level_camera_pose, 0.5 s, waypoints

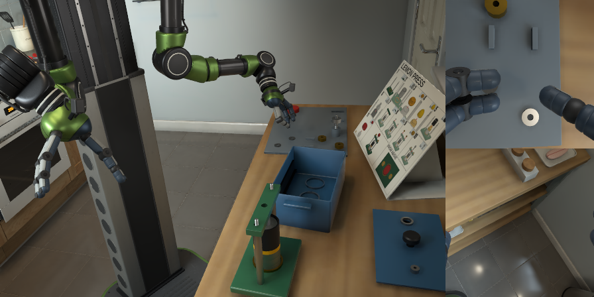R -287 373 621, 29 71 -64, -68 -32 -66, 126, tips 0 -75 146, 12 74 147, -12 74 147. L 178 625 1303, 46 86 -21, -33 -6 -94, 32, tips 0 25 129, 12 -24 131, -12 -24 131. Base. Camera 707, -4 47 88, 100 9 0
R428593405529571436432468434126t500500500i500500500m500500500 L545656576546586479467494406032t500500500i500500500m500500500 B500500500

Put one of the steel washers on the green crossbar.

L545662585541591497494500400032
